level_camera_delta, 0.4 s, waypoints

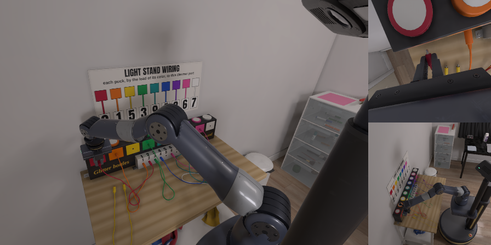R -352 590 653, -15 96 23, 85 0 53, 12. Base. Camera 712, 3 49 87, 100 -5 0

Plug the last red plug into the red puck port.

R496503506500499501489
